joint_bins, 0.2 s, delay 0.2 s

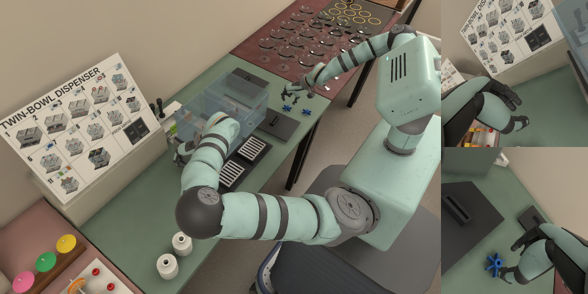R joints 77 86 -103 108 49 -28 73, 486 -363 853, 0 0 -100, 99 16 0, 21, tips 12 16 104, 13 63 105, 5 37 63. L joints 112 76 -102 124 97 -96 137, 482 259 1043, 0 1 -100, -82 -57 0, 20, tips 13 -23 104, 18 -56 106, 3 -55 105. Torso joints 254. Base. Camera 65 618 1807, 40 -48 -78, -76 -64 1

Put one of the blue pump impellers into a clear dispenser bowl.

126 127 129 127 125 128 130 67 128 128 128 128 128 128 128 128 128 128 128 128 128 128 128 128 63 128 128 128 128 128 128 128 128 128 128 128 128 128
